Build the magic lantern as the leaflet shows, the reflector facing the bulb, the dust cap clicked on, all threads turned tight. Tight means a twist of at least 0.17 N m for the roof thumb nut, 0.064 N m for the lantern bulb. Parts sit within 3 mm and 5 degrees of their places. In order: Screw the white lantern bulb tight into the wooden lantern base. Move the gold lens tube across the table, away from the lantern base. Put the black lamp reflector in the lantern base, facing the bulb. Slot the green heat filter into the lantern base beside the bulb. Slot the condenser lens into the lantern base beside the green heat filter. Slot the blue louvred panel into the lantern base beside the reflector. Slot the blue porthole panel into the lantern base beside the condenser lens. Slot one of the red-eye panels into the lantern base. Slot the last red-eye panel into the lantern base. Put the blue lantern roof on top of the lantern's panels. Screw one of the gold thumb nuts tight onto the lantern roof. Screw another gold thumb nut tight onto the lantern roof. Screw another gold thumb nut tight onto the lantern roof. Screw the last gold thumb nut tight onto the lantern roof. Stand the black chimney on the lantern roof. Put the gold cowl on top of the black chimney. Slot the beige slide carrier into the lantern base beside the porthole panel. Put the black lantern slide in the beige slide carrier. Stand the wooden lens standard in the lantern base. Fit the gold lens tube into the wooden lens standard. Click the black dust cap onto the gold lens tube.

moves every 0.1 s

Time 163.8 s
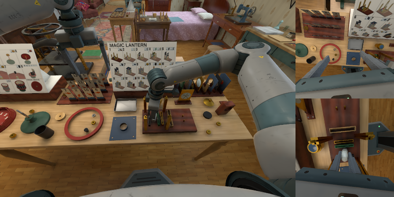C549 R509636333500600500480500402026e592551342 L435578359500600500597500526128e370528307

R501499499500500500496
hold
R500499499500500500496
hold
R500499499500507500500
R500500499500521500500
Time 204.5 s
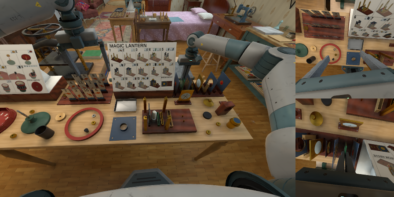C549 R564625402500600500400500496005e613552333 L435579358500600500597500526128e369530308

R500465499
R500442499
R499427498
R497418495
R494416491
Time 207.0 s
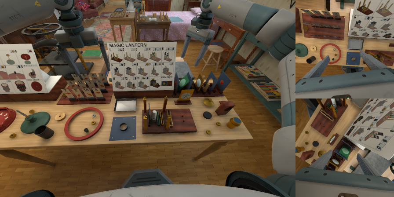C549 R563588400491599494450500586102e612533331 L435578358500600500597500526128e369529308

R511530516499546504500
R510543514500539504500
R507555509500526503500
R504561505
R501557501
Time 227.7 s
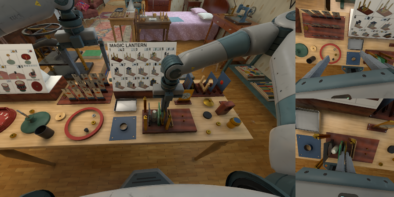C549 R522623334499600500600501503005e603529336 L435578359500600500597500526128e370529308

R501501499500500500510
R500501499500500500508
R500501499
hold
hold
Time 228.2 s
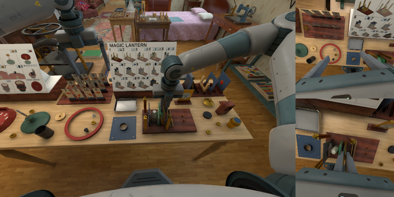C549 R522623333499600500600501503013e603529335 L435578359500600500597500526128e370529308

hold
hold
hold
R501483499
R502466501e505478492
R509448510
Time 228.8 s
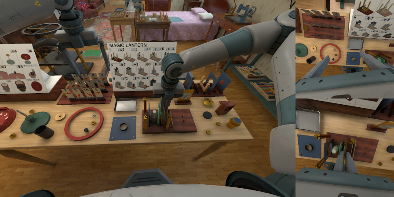C549 R522620334499600500600501503013e603527334 L435578359500600500597500526128e370529308

R518442521
R530453538
R541470552
R549486562e531507484
R553494567500500500512
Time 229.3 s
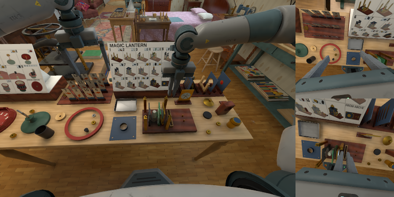C549 R533604349499600500600501503013e615521327 L435578359500600500597500526128e370529308

R554497568
R554498568501500499500
R554498568
R554498568
R554498569e496511506
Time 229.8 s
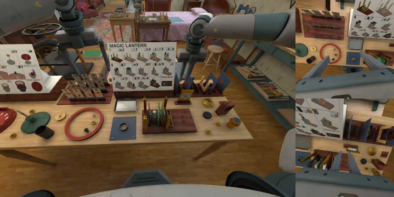C549 R554603376499600499600501503025e621526324 L435578359500600500597500526128e369529308

R553501568e490510510
R550510564
R544521556
R532532540
R519536524
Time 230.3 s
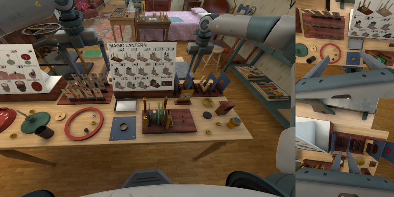C549 R571606398499600499600501503025e618532328 L435578359500600500597500526128e369529308

R508528511
hold
hold
hold
hold
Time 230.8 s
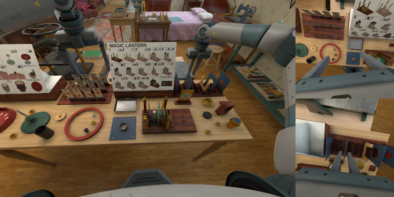C549 R574615403500600500600500503025e617536329 L435578358500600500597500526128e369529308

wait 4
R499499498
hold
hold
hold
R501508499
R501518499
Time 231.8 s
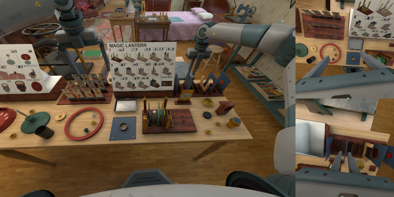C549 R574615403500600500600500503025e617536329 L435578358500600500597500526128e369529308

R502526499
R501527499
R500520499
hold
hold
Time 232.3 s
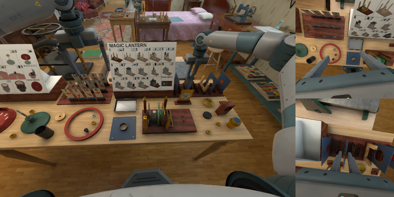C549 R575624403500600500600500503025e617541330 L435578358500600500597500526128e369529307

hold
hold
R500499499500500500475
hold
hold
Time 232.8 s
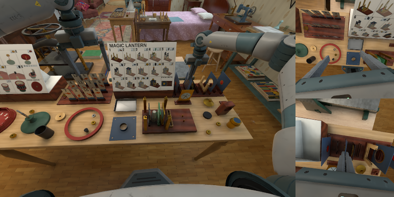C549 R575625403500600500600500503002e617541330 L435578358500600500597500526128e369529308

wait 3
R500492499
R500484499
R500472499
R500460498
R498444497e496472497
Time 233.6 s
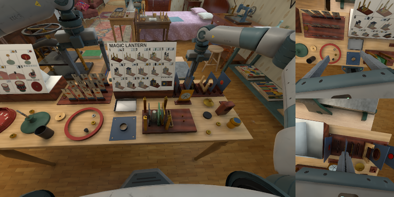C549 R575616403499600500600501503002e617538329 L435578358500600500597500526128e369529307

R495432493
R484429482
R472434469
R459448455
R450461446
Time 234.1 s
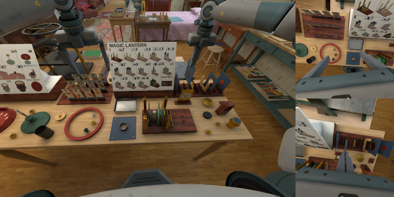C549 R568593395500600501600500503002e618524325 L435578358500600500597500526128e369529308

R445471440
R443475438e493477496
R442476437e488476498
R442477437e484475500
R442477436
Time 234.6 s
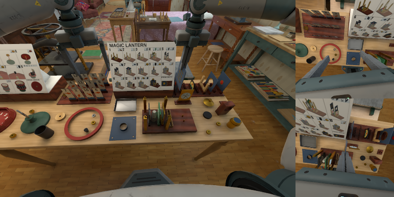C549 R544582370500600501600500503002e616514323 L435578359500600500597500526128e370529308

R442477436
R440479438
R438481440
R434486443500500500500e452473510
R431490446e444474512
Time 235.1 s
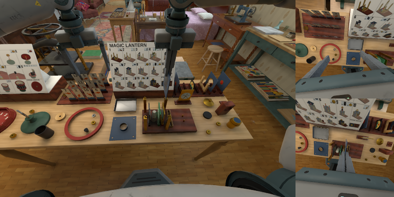C549 R520575347500600501600500503002e604504325 L435578359500600500597500526128e370529308

R429496450e438477513
R432501456e437483513
R447512466e449494513
R464521477e464503512
R481519487e480507509
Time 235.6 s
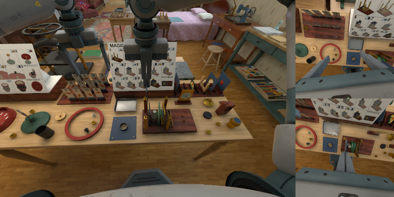C549 R499577334501600501600499504002e583497329 L436578359501600500597500526128e370529308

Re491507506
hold
hold
hold
hold
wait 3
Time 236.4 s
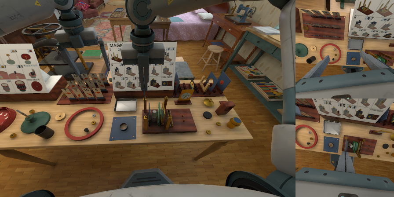C549 R497580332500600501600500503002e580498330 L436578359500600500597500526128e370529308

R502499499
R502500499
R503500500
hold
R502499499
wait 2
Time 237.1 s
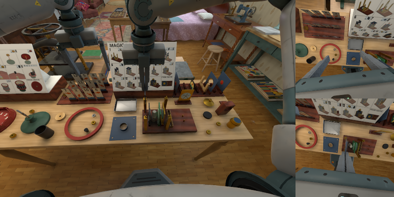C549 R497580332500600501600500503002e581499330 L436578359500600500597500526128e370529308

hold
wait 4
R500504499
R499510499499500500500
R500514499
R500515499
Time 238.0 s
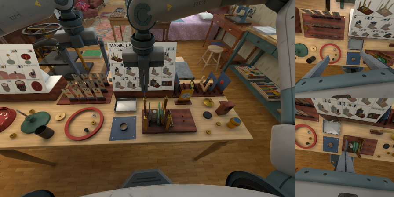C549 R497583333500600500600500503002e580500331 L436578359500600500597500526128e370529308

R501512499
R501510499
R501509499
R501509499
hold
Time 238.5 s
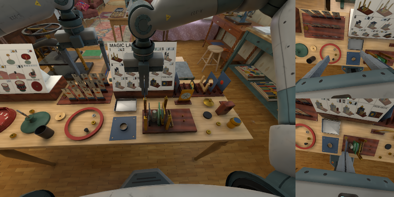C549 R497588333500600500600500503002e580502333 L436578359500600500597500526128e370529308

R501503499
hold
hold
hold
R501513498
R501526499
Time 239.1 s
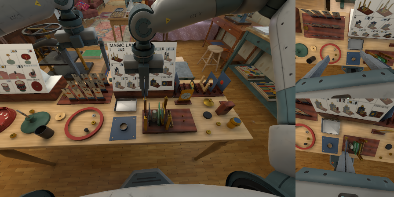C549 R497589333500600500600500503002e580503333 L436578359500600500597500526128e370529308

R501539499e495520511
R501544499e494523512
R501546499e493526513
R500547498e493527513
R501546498e491527512
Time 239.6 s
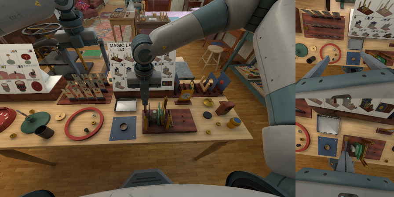C549 R497606333500600500600500503002e577512338 L436578359500600500597500526128e370529308

R501544499
R501537499
R501528499
R501516499
hold
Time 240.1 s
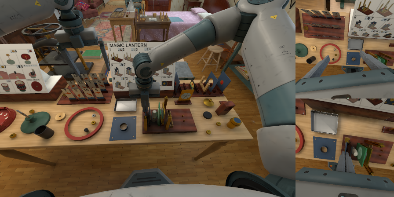C549 R497621332500600500600500503003e575520341 L436578359500600500597500526128e370529308

R501502499
hold
hold
R501501499500500500510
R501501499500500500508
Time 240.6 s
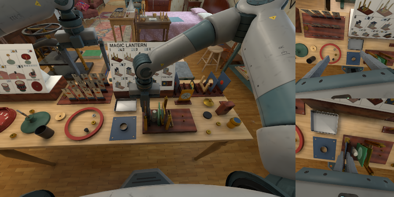C549 R497621333500600500600500503013e575521342 L436578359500600500597500526128e370529308

hold
hold
hold
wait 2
R501483499
R502467500
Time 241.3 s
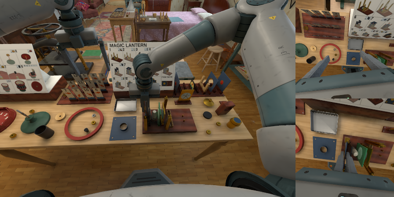C549 R497621332500600500600500503010e575520341 L436578359500600500597500526128e370529308

R511450506
R524445512
R543455523
R558473532e562495481
R569490538e567506480
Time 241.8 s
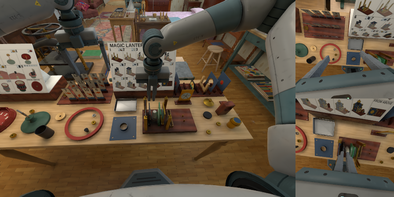C549 R507603339500600500600500503010e589512335 L436578359501600500597499526128e370529308

R573499541500500500514
R574502541
R574503541
R574503541
R574503542e546517477
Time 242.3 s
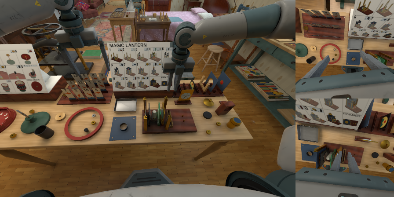C549 R532604354499600500600501504024e614518326 L435578359500600500597500526128e370529308

R574504542e540516478
R574504542e535515479
R574504541e529515482
R574503541
R574503541
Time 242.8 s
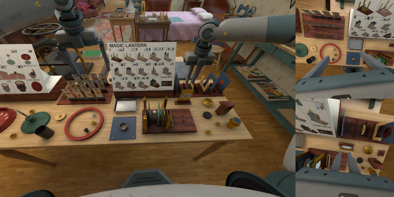C549 R564606372499600499600501504024e628525317 L435578359500600500597500526128e369529308

R574503542
R574503542
R573503542e504511500
R573503542
R573503542
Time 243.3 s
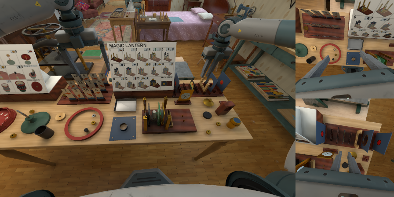C549 R593608389499600499600501504024e633530314 L435578359500600500597500526128e369529308

R571504541
R566507538
R550514530
R533521519
R516519510
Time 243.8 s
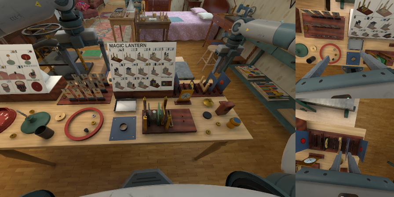C549 R617612403499600499600501504024e630536319 L435578359500600500597500526128e369529308

hold
hold
R499500500500500499500
hold
hold
